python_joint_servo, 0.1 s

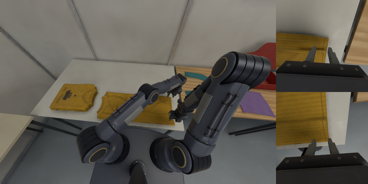R joints -12 38 -29 137 -28 5 17, 294 -248 74, 0 0 -100, 0 -100 0, 38. L joints -42 97 3 23 -18 74 -131, 511 -248 74, 0 0 -100, 0 -100 0, 38. Torso joints 593. Base. Head 6 56. Camera 44 5 795, 55 6 -83, 10 -100 0
right.servo_j([-0.206, 0.664, -0.509, 2.389, -0.489, 0.089, 0.290])
right.gripper.move(0.038)
left.servo_j([-0.726, 1.692, 0.047, 0.405, -0.319, 1.300, -2.287])
left.gripper.move(0.038)
torso.move(0.593)
base.move(0.000, 0.000, 0.000)
head.move(0.099, 0.979)

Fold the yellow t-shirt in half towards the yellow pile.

right.servo_j([-0.197, 0.681, -0.509, 2.385, -0.491, 0.073, 0.288])
left.servo_j([-0.724, 1.701, 0.047, 0.398, -0.319, 1.296, -2.287])
